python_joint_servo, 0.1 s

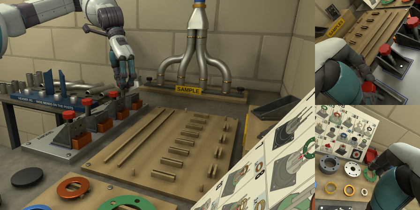R joints 137 57 -69 115 73 -106 68, 691 -276 323, 0 0 -100, 95 -32 0, 119, tips 21 -14 152, 30 130 154, 6 130 155. L joints 21 110 9 125 93 -39 15, 621 359 94, 0 0 -100, -89 46 0, 20, tips 22 -37 153, 33 -77 154, 8 -77 154. Torso joints 322. Base. Camera 1091 -312 295, -41 85 -33, 90 44 2
right.servo_j([2.385, 0.998, -1.196, 1.999, 1.271, -1.844, 1.194])
right.gripper.move(0.119)
right.move_thumb(0.021, -0.014, 0.152)
right.move_index(0.030, 0.130, 0.154)
right.move_middle(0.006, 0.130, 0.155)
left.servo_j([0.365, 1.911, 0.159, 2.180, 1.629, -0.683, 0.269])
left.gripper.move(0.020)
left.move_thumb(0.022, -0.037, 0.153)
left.move_index(0.033, -0.077, 0.154)
left.move_middle(0.008, -0.077, 0.154)
torso.move(0.322)
base.move(0.000, 0.000, 0.000)

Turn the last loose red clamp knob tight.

right.servo_j([2.383, 1.001, -1.196, 1.999, 1.271, -1.841, 1.192])
left.servo_j([0.217, 1.835, 0.343, 2.097, 1.890, -0.776, -0.211])
left.gripper.move(0.005)
left.move_thumb(0.023, -0.059, 0.146)
left.move_index(0.032, -0.067, 0.151)
left.move_middle(0.008, -0.068, 0.151)
